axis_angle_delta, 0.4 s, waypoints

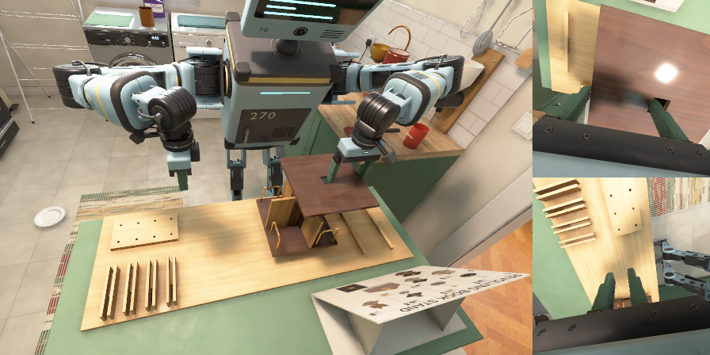R 402 -338 260, 1 0 -100, -100 1 -1, 22. L 449 114 271, 0 1 -100, 0 -100 -1, 95. Base. Camera 880 -309 749, -66 27 -70, 25 96 13

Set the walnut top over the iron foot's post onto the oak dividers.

right position: 0.0 0.0 0.0
left position: -1.1 -4.8 -2.9; rotation: -0.98 -0.09 -0.20 0.6; gripper: 8.3
